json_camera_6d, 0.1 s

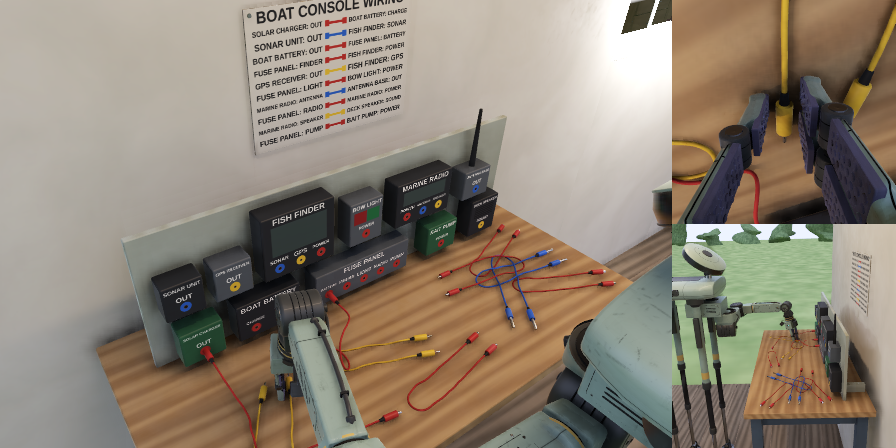R -88 312 1019, -12 69 71, -99 0 -17, 23. Base. Camera 853, 1 -83 -56
{"arm": {"position": [-0.088, 0.312, 1.019], "rotation": [0.117, 0.721, -0.683, -0.986, 0.001, -0.168], "gripper": 0.023}, "base": [0.000, 0.000, 0.000]}

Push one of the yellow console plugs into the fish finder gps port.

{"arm": {"position": [-0.088, 0.313, 1.020], "rotation": [0.117, 0.715, -0.689, -0.986, -0.001, -0.168], "gripper": 0.000}, "base": [0.000, 0.000, 0.000]}
